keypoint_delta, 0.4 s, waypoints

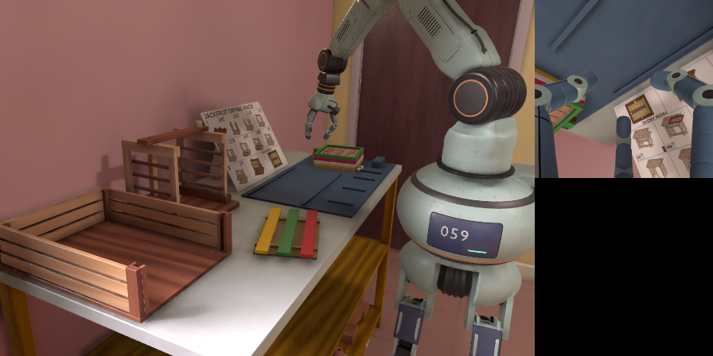R 171 272 1417, -16 97 17, -98 -18 11, 61, tips 0 -39 146, 34 20 146, -33 19 147. Base. Camera 1253, 0 30 96, 100 -2 0

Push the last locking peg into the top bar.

R613550588534495453535516502t500500500i500500500m499500499 B500500500
